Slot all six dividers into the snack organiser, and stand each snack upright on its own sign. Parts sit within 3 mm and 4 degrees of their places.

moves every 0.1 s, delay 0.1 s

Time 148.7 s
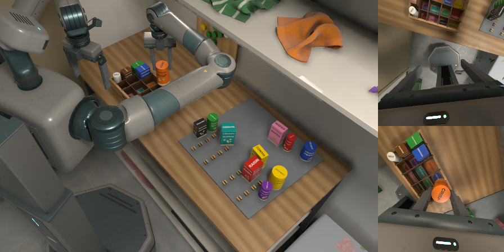C552 R472744524500600499600500505056e529691459 L414713470500600500588500453128e373649543

R461499536501492500500
R469499528501494500500
R477499521501495500500
R486499512
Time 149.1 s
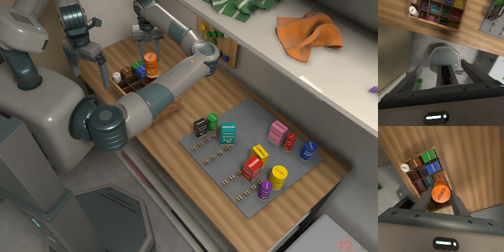C552 R460744536500600499599500514056e516690472 L413713470500600500588500453128e373649543

hold
hold
hold
R499499499
hold
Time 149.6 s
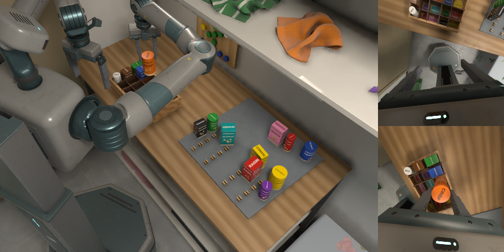C552 R457744538500600500599500516056e513690475 L413713470500600500588500453128e373649543

hold
R500499499
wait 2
R500508499
R499517499
R499529499
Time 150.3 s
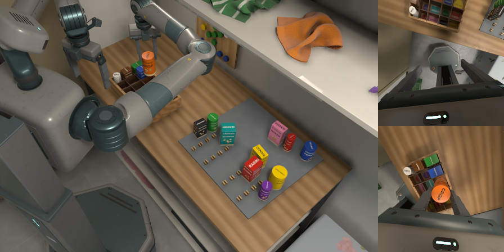C552 R458746538500600500599500516056e513691475 L413713470500600500588500453128e373649543

R500535499
R500539499
R500540499
R499537499
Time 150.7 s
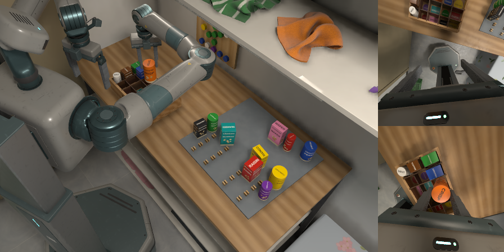C552 R458758538500600500599500516056e513697475 L413713470500600500588500453128e373649543

R499533499
R499525499
R500518499
hold
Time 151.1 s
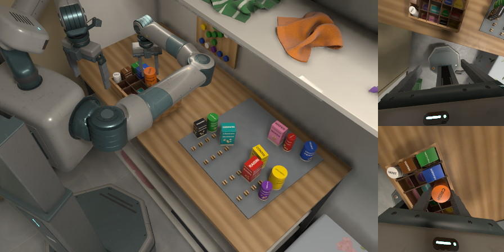C552 R458769538500600500599500516056e513704474 L413713470500600500588500453128e373649543

R500503499
hold
hold
R499500499500500500510
R499500499500500500508
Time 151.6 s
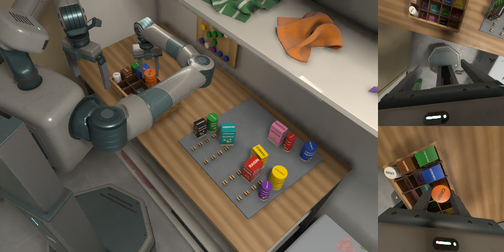C552 R458771538500600500599500516056e513705474 L413713470500600500588500453128e373649543

hold
hold
R500491499
R500477499
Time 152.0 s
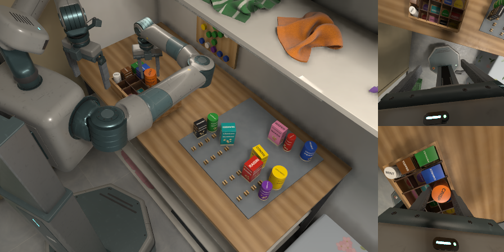C552 R458771538500600500599500516064e513705474 L413713470500600500588500453128e373649543

R501465498
R504461496
R515468490500499500500
R531481481500498500500
